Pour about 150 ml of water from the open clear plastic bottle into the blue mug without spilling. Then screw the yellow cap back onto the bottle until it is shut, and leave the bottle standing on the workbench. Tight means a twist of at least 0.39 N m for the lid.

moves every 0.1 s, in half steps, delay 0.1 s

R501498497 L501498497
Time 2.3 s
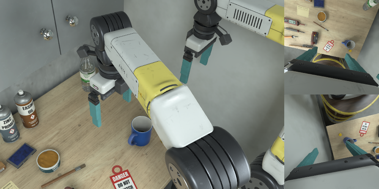C547 R555670434500600500436500423110e615604369 L491667386500600500564500577110e533606309

L501500502
L498510514503506501500
L493524536507516501500
L487540561512524501500
L483556587516532501500e460520543
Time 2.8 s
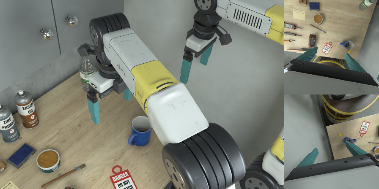C547 R555670434500600500436500423110e615604369 L490670392500600503570498571110e532607311

L481570606521540501500e446528549
L479582620527546501500e439536553
L480588633536550501500e430544553
L481586639541548503500e420554546
L481580639547546502500e412562539
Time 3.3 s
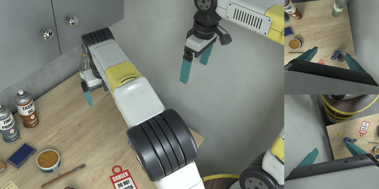C547 R555670434500600500436500423110e615604369 L484692425505596526593486535110e518615325

L478568634553542504500e408570530
L470550624556534507500e406576517
L462530613559526508500e409580507
L452512595558516511500e414582496
L442496575554506512500
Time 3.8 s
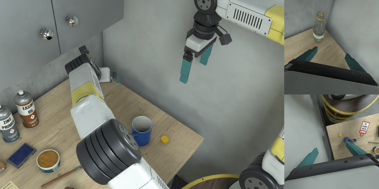C547 R555670434500600500436500423110e615604369 L476707459515574565599485495110e494634332

L436484556550500512500
L434480537543494511500
L438480522534492511500
L452482511524492509500
L471488505515494504500
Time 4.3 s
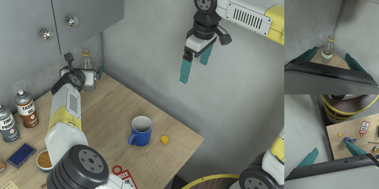C547 R555670434500600500436500423110e615604369 L459704471507546588600498493110e477652328

L489494501
L497498499503500501500
hold
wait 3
L504496498
L505496496
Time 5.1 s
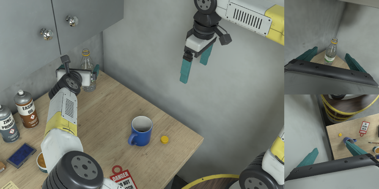C547 R555670434500600500436500423110e615604369 L456703472505542591600500495110e474656326

hold
hold
hold
L502506504500500500494
L503518512
L504538522
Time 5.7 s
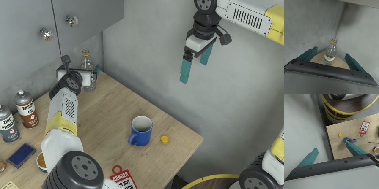C547 R555670434500600500436500423110e615604369 L457703472505542591600500495110e474656326

L504554531
L502568539500500500494
L505572544
L507568548501498502494
L505560548
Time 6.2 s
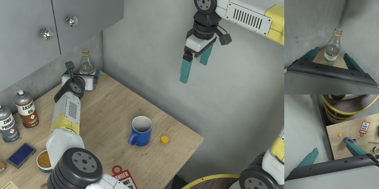C547 R555670434500600500436500423110e615604369 L457719482505542590600499494099e473668337

L503542545500500500495
L502524539
L503512530500498500494
L503508521
L502502510500500500494
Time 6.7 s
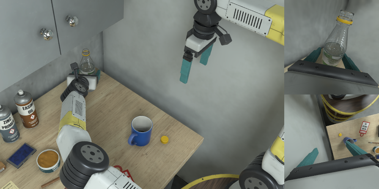C547 R555670434500600500436500423110e615604368 L458730494505543590600500495082e476679349

hold
L501496497501500502496
hold
L503498496500500500494
hold
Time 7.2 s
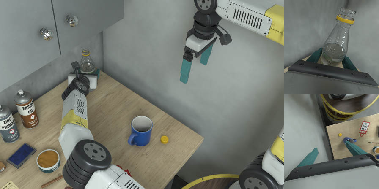C547 R555670434500600500436500423110e615604368 L458730495504543590600500495072e477680351

L501498497502500499494
hold
L501498497500500500494
hold
hold
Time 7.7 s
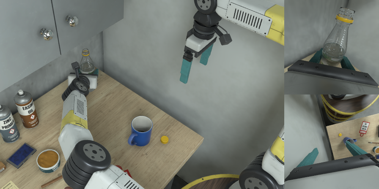C547 R555670434500600500436500423110e615604369 L459731495505542590600500495061e477681350

L501498497500500500494
hold
L501498497500500500504
hold
hold
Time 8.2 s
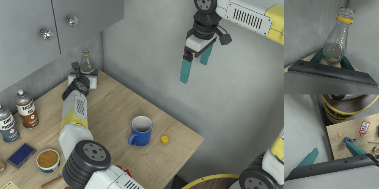C547 R555670434500600500436500423110e615604369 L459731495505542590600500495059e477681350

hold
L499498498
L498498496
hold
hold
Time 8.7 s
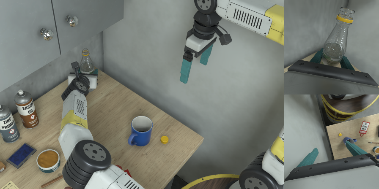C547 R555670434500600500436500423110e615604369 L458731495505542590600500495059e477681350

hold
L499486498
L500472496
L506450489501500506500
L511440475501502511500
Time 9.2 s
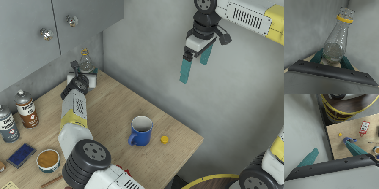C547 R555670434500600500436500423110e615604369 L458728495505542590600500495059e477679350

L515458456503502521500
L520486440505504529500
L527502435504506533500
L527506435504506533500
L526508433504504533500
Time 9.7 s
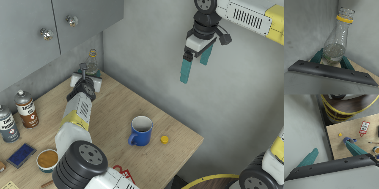C547 R555670434500600500436500423110e615604369 L463721483498540592597522493059e475664338

L524506434504504533500
L527506435504506533500e500472462
L525506435504506533500e500476467
L525506435504504533500e505472473
L527508435503504534500
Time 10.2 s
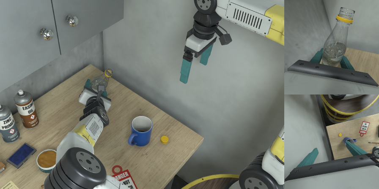C547 R555670434500600500436500423110e615604369 L469724465490534594585552490059e476653327

L527508435504506533500
L525506435505506535500
L525506435505504535500
L529506438504504533500
L527506443503504530500
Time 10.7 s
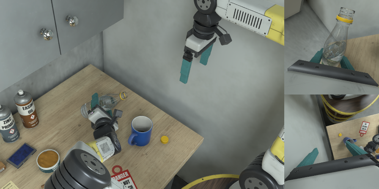C547 R555670434500600500436500423110e615604369 L476726447484525595563577490059e479646321

L521504450504504527500
L514502465502504519500
L510502478501502511500
L506500489501500506500
hold
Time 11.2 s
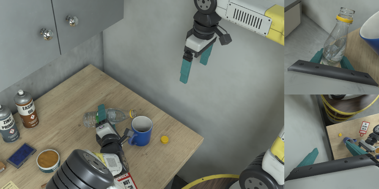C547 R555670434500600500436500423110e615604369 L481728435482520596545589490059e480643320

hold
hold
hold
L504500500503500505500
L506504499503500512500
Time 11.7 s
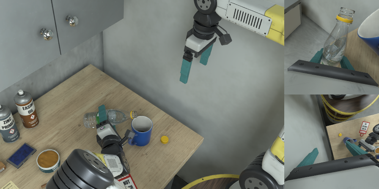C547 R555670434500600500436500423110e615604369 L481728435482519596544589491059e480643320

L502500499505500520500e491518513
L496494500506500526500
L494484501506500528500
L496476502506500526500
L497478499504500522500
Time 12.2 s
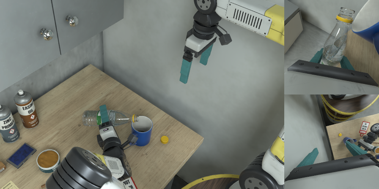C547 R555670434500600500436500423110e615604369 L481728435479511597526596495059e479647323

L499482498503500516500
L501484497503500512500
R501500497500500500460 L502488499502500508500
R501500497500496500460 L502490499501500506500
R501500497500490500460 L501492497503500505500
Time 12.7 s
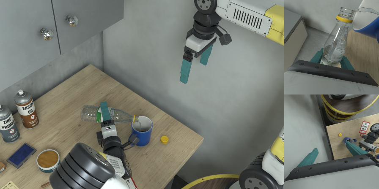C547 R555670434500600500436500423110e615604369 L480723435478505597512599497059e480645325

R500502496500480500500 L501494497502500504500
R497504495500472500500 L502494499502500504500
R497504495500468500462
R497504495500464500500 L501496497501500502500
R497504495500464500500 L501494497499500503500
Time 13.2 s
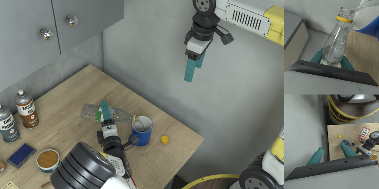C547 R555671433500600500453500412070e615604369 L480722436478503597508600498059e481645325

R497504493500464500500 L501494497499500503500
R497504493501462502500 L502496499501500502500
R497504495501462502500 L502496499502500504500
R497504495500464500500 L502494499
R497504495500464500500
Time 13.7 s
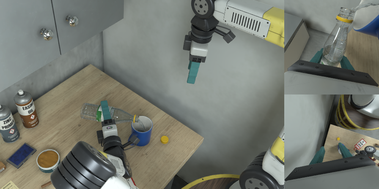C547 R553673432500600500487500401056e615604369 L480722436477503597506600499059e481645326

R497504495500464500500 L501496497501500502500
R497504495500464500500 L501496497
R497506493500464500500 L502496499501500502500
R497506493500464500500 L502496499
R497504495500464500500 L501496497501500502500
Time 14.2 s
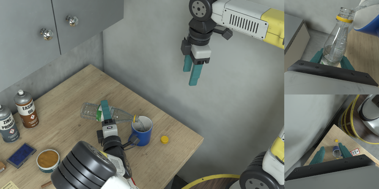C547 R552674431500600500522500402056e615604369 L480721436477502597504600499059e481645326

R497504495500464500500 L501496497
R497504495501462502500 L502496499499500503500
R497504495501462502500
R497504495500464500500 L502494499501500502500
R497504495500464500500
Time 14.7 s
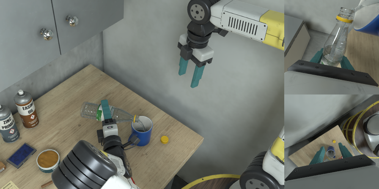C547 R551676430500600500555500416056e615604369 L480721436477502597503600499059e481644326

R497504495500464500500 L501496497501500502500
R498504492500464500500
R497506493500464500500 L501496497501500502500
R497504495500464500500
R497504495500464500500 L502496499501500502500
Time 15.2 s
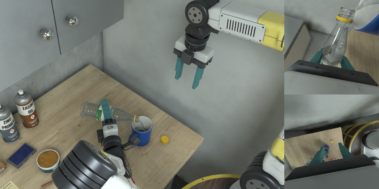C547 R550678429500600500580500441056e614604369 L480720436477501597501600500059e481644326

R497504495501464502500
R497504495501462502500 L502494499501500502500
R497504495500462500500
R497504495500464500500 L501496497499500503500
R497504495500464500500 L501496497
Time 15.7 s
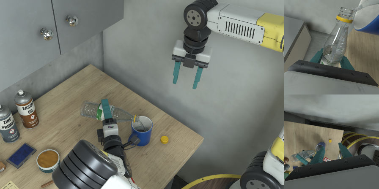C547 R549679428500600500596500473056e614604369 L480719436477500597500600500059e482644326

R497504493500464500500 L504496498501500502500
R497506493500464500500
R497504495500464500500 L501500497
R497504495501464502500 L499504498499500494500
R497504495501462502500 L499510498499500487500
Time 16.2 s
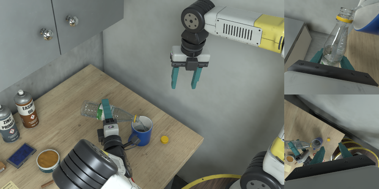C547 R547681427500600500600500507056e614604370 L481719436477500597499600500059e482644326

R497504495500462500500 L502516499496500482500
R497504495500464500500 L502524499494500477500
R497504495500464500500 L504526498494500472500
R497504495500466500500 L505526497494500472500e487512486
R497504495500470500500 L507524497494500472500e487510486
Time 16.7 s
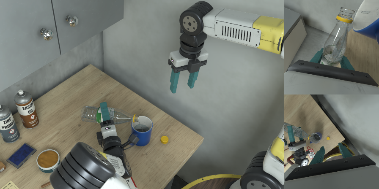C547 R546682426500600500591500542056e614604370 L481725436478508597518598496059e480645325

R499502494500480500500 L507516497495500476500
R500500496500488500500 L507506497496500482500
L505500497498500490500
R502500499
hold
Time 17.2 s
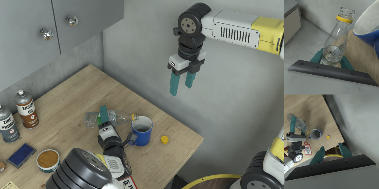C547 R545683425500600500582500557056e613604370 L482729435480516597538592492059e479646322

hold
hold
hold
R503498496
hold
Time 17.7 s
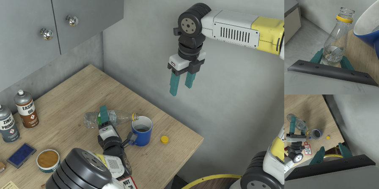C547 R545683425500600500582500557056e613604370 L482729435480516597538592492059e479646322

R503498496
hold
hold
hold
hold
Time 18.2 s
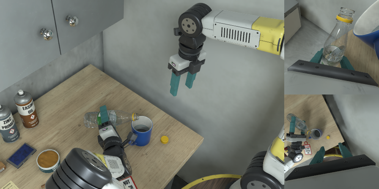C547 R546683425500600500582500557056e614604370 L482729435480516597538592492059e479646322

hold
hold
hold
hold
hold
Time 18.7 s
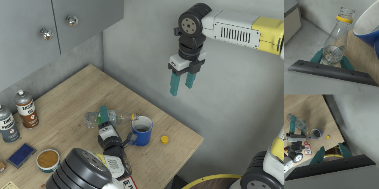C547 R546683425500600500582500557056e614604370 L482729435480516597538592492059e479646322

hold
hold
hold
hold
hold
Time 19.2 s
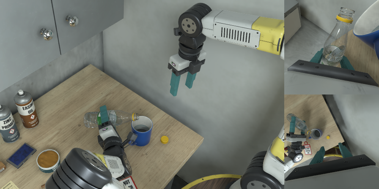C547 R546683425500600500582500557056e614604370 L482729435480516597538592492059e479646322

hold
L500496496501500497500
L499496494500498491500
L498494490499496483500
L498492486500494476500
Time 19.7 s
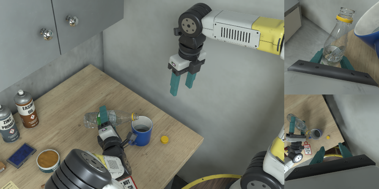C547 R546683425500600500582500557056e614604370 L482729435480517597541591492059e479646321

L498490481500492471500
R501500497 L496490482498492468500
R497506495 L496490482499492465500
R494518492 L498490481500490467500
R487536486 L498490481498490468500
